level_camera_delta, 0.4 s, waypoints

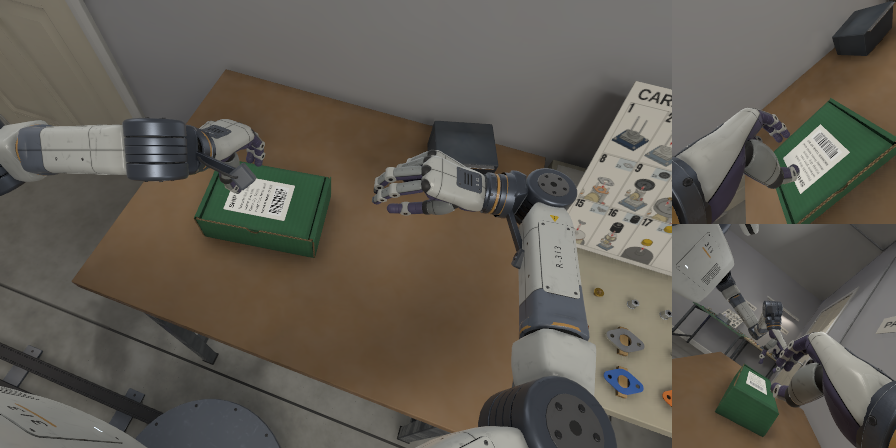R 88 537 344, -79 59 13, -59 -80 7, 26, tips 15 26 125, 24 67 125, 6 67 125, -10 40 66, -21 39 59. L -146 577 425, 4 100 8, -39 8 -92, 45, tips 15 -17 124, 23 -77 125, 6 -77 125, -10 -40 66, -22 -39 60. Camera 1513, 1 87 49, 100 -1 0

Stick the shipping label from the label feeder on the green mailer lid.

R500501500500500500501t500500500i500499500m500500500r500500500l500500500 L414464523506504498501t500500500i500500500m500500500r500500500l500500500
